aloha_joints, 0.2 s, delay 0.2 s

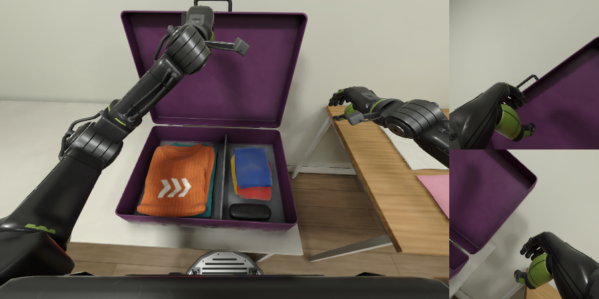R joints 33 75 -32 112 42 -39 40, 554 -373 306, 47 3 -88, 88 8 47, 34, tips 15 22 125, 21 71 125, 4 71 125, -12 72 122, -27 73 109. L joints 70 16 -51 99 0 -75 53, 652 44 484, 74 -3 -67, -67 2 -74, 44, tips 15 -17 124, 21 -76 126, 4 -77 125, -13 -77 121, -27 -79 109. Torso joints 473. Base. Head 0 52. Camera 99 -2 674, 61 0 -79, 0 -100 0
[1.228, 0.284, -0.884, 1.721, 0.001, -1.314, 0.916, 0.46, 0.015, -0.017, 0.124, 0.021, -0.076, 0.126, 0.004, -0.077, 0.125, -0.013, -0.077, 0.121, -0.027, -0.079, 0.109, 0.578, 1.313, -0.561, 1.947, 0.735, -0.685, 0.704, 0.35, 0.015, 0.022, 0.125, 0.021, 0.071, 0.125, 0.004, 0.071, 0.125, -0.012, 0.072, 0.122, -0.027, 0.073, 0.109, 0.473, 0.000, 0.000, 0.000, 0.001, 0.906]

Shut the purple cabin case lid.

[1.251, 0.275, -0.875, 1.667, -0.008, -1.262, 0.909, 0.46, 0.015, -0.018, 0.125, 0.021, -0.076, 0.126, 0.004, -0.077, 0.125, -0.013, -0.076, 0.121, -0.027, -0.079, 0.109, 0.577, 1.314, -0.561, 1.948, 0.736, -0.685, 0.704, 0.36, 0.015, 0.022, 0.125, 0.021, 0.071, 0.125, 0.004, 0.071, 0.125, -0.012, 0.072, 0.122, -0.027, 0.074, 0.109, 0.473, 0.000, 0.000, 0.000, -0.001, 0.907]
